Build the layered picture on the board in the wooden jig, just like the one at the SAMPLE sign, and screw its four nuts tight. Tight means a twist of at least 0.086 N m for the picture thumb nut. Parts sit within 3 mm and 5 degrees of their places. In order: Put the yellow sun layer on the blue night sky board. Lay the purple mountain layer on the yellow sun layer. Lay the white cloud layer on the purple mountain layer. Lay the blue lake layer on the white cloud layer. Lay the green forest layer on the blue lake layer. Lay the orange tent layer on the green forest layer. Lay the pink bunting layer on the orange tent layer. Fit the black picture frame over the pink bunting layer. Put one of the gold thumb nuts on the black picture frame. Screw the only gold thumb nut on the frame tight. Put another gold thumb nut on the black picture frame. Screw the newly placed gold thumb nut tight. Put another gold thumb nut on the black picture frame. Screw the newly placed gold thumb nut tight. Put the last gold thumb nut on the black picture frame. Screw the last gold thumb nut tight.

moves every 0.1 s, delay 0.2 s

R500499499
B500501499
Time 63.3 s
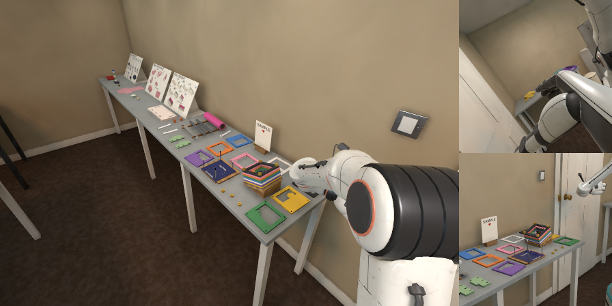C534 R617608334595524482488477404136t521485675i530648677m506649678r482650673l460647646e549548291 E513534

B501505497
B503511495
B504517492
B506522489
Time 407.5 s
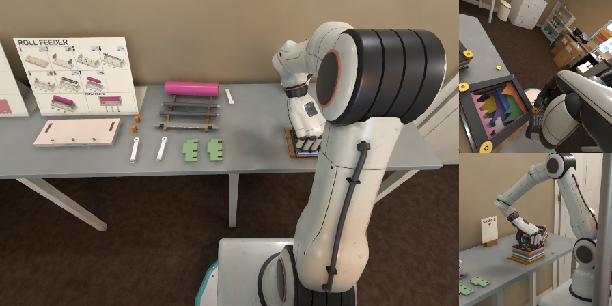C555 R565653367499600500576501434007t524547655i525587657m509562605r486557593l469555585e538536295 E500554

R502498499501443499500
R502498499501445499500t500502500i500499500
R502498499501449499500
R502499500501454500500t500504500i500495500
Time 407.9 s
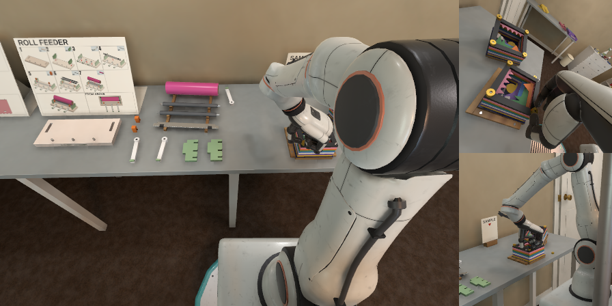C555 R566653367500600499600500506007t524547655i525587657m509562605r486557593l469555585e538530273 E500554

R501499500501460500500t500504500i500495500
R501498500502471499500t500500499i500499499
R501499500502485500500t501503498i501496497m500500498r500501499l501501498
R501499499502501500500t501508496i502492495m500499495r500500496l501501496
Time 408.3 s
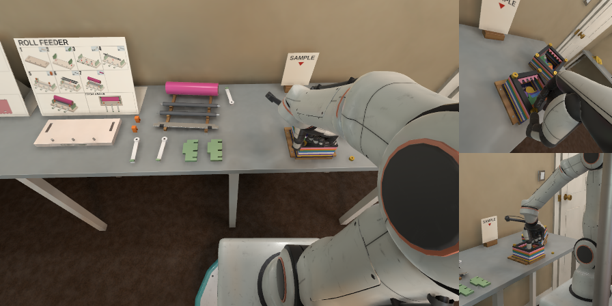C555 R566653367500600499576501565002t524550655i525583658m509562605r486557593l469555585e539529258 E500554

R500499499501519500500t501510495i502491495r500500496
R498500499500532500500t500506498i500495498m500500495r500500496l501501496
R498501499500541500500t501506497i500495498m500500495r500500496l500501497
R498501499500547500500t502507497i501494498m500500496r500500496l500501497
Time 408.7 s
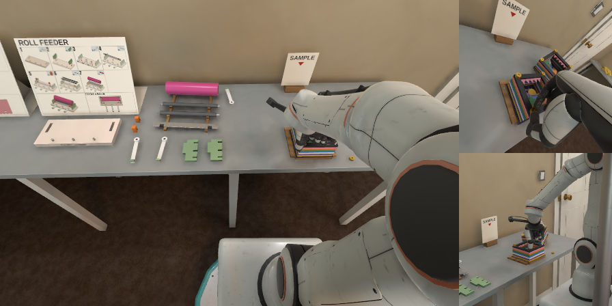C555 R567653367500600500583500556000t524551654i526582655m509561601r486557589l470556581e539529262 E500554

R498501500499552501500t502508497i501493498m500500496r499501497l500501497
R498501500499556501500
R498501501499556501500t502510496i501491497m500501497r500502498l500501498
R498502501499556501500t502511495i502491496m500501497r500501497l500501498
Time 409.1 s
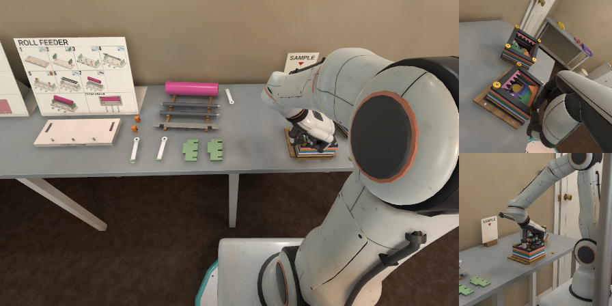C555 R566652366501600502597500474000t524551655i526581656m509562594r486558585l469558576e537532283 E500554

R498502501499557501500t503512495i502490496m500501497r500501497l500501498
R499502502499556501500t502510495i501491496m500501497r500501497l500501498
R500503502500556502500t502509496i501492497
R500503502500558502500t502508496i501493497r499502498l500500499
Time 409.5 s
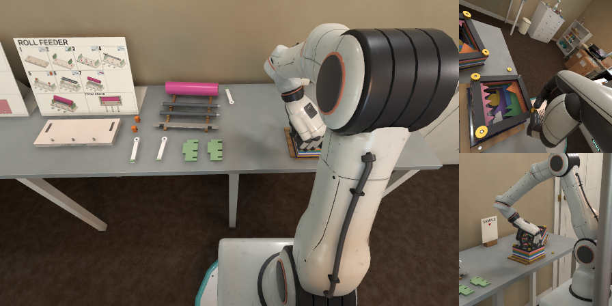C555 R565652367502600501553500415000t524551655i526581657m509563591r486559582l469559574e541540303 E500554

R500503502501557502500t502507497i501494498
R501503501501554502500t502505498i501496499r500501499
R501502500501549502500t500501500i500499500r501499500
R501502500501539502500t500499500i500501500r501499501
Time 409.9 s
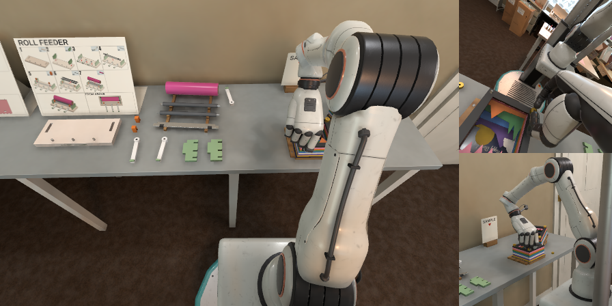C555 R564652368502600500469501405000t524551655i526581656m509564590r485561580l468559573e550545310 E500554

R500502499501521501500i500502500
R500501499501503501500t500498500i499503500
R500500499501482501500t500497500i499503500
R500500499501465501500t500496500i499503500
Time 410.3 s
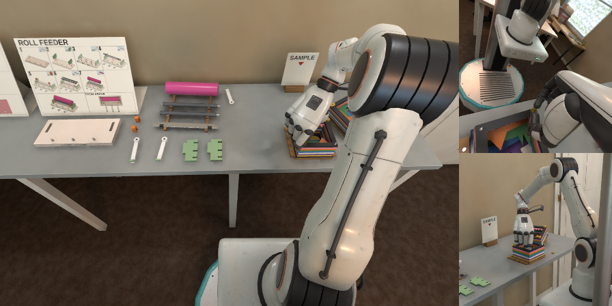C555 R564652368501600499430500429002t524550654i526583656m509564590r487560581l468559573e554544308 E500554

R499500499500453500500m500499504r499499503l500499502
R499500498499446499500i500502500m500499508r499499505l502496504
R499499498499444498500t501500500m500500508l501498507
R500499498500444498500m499500509r500496505l501499504
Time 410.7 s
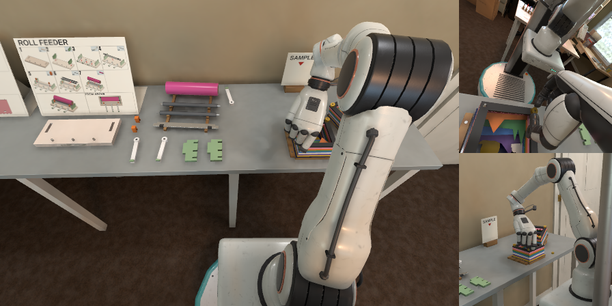C555 R564653367499600501491501400007t524546654i525586656m509563594r486559583l469557575e547544309 E500554

R501499497500442499500m499500503r500497505l500500503
R501498497499443499500m500500503r500498504l500500502
R501498498500444498500m500500503r500500503l500500502
R501498499500444498500m500499504r500501502l501500502
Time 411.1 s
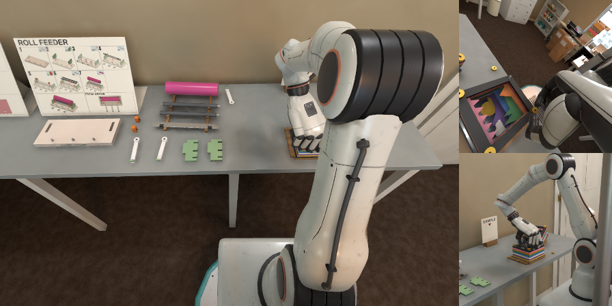C555 R565653367499600500570501429007t525546654i525587656m509562601r486555590l469556580e539537297 E500554

R502498499500444499500m500500503r500501502l501500502
R502498499501444499500t500502500i500498500m500500502r500502503l501499503
R502499499501448499500t500503499i500497499m500501500r500501501l500499501
R501499499501451500500t500502500i500498500m500500501r500501501l500500501
